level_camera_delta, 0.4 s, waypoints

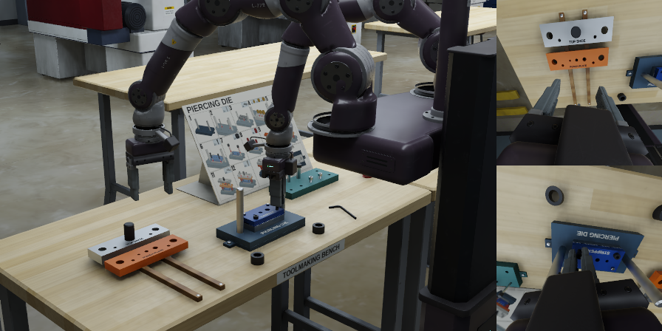R 73 654 1602, 0 100 1, -43 0 -90, 12. L -219 550 1406, -1 100 0, 87 1 50, 70. Base. Camera 736, 0 33 94, 100 0 0

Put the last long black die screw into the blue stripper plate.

R501510500500500500489 L500500500 B500500500
